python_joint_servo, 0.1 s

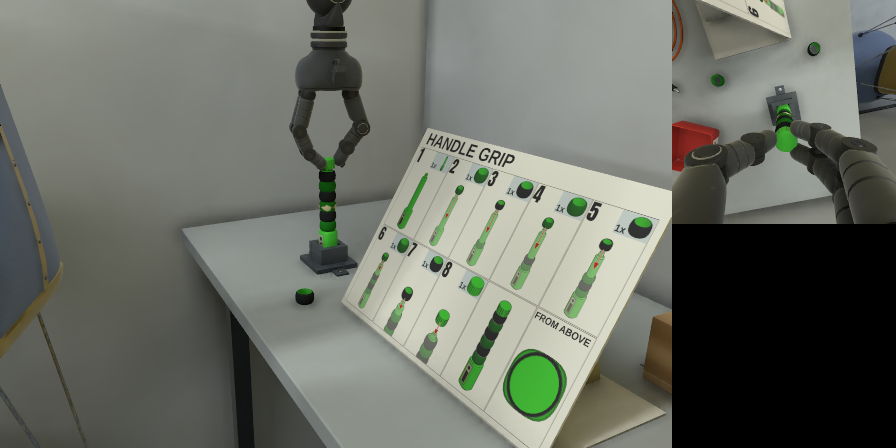R joints 131 -7 -110 99 -58 37 14, 589 274 200, -1 -1 -100, -100 -9 1, 14, tips 0 -19 176, 15 16 178, -15 18 178. Torso joints 545. Camera 521 -776 431, 7 94 -32, 100 -8 0
arm.servo_j([2.290, -0.117, -1.925, 1.735, -1.007, 0.638, 0.240])
arm.gripper.move(0.014)
arm.move_thumb(0.000, -0.019, 0.176)
arm.move_index(0.015, 0.016, 0.178)
arm.move_middle(-0.015, 0.018, 0.178)
torso.move(0.545)

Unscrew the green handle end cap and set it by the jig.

arm.servo_j([2.338, -0.130, -1.980, 1.746, -0.910, 0.662, -0.175])
arm.gripper.move(0.000)
arm.move_thumb(0.000, 0.004, 0.165)
arm.move_index(0.015, -0.002, 0.170)
arm.move_middle(-0.015, -0.002, 0.170)
